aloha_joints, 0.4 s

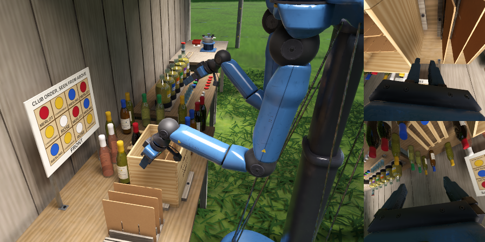R joints 26 -11 142 0 -80 0, 443 -392 454, 70 -34 -63, 44 90 0, 94. L joints -12 0 105 4 -74 -7, 538 107 272, 50 -17 -85, 31 95 0, 24. Torso joints 831. Base. Camera 200 920 922, 20 -86 -47, -98 -22 -2
[-0.203, 0.001, 1.840, 0.066, -1.288, -0.114, 0.26, 0.452, -0.194, 2.484, -0.003, -1.397, 0.000, 1.00, 0.831, 0.000, 0.000, 0.000]

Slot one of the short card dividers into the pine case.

[-0.151, -0.003, 1.762, -0.057, -1.221, 0.113, 0.26, 0.451, -0.194, 2.484, -0.004, -1.396, 0.001, 1.00, 0.831, 0.000, 0.000, 0.000]
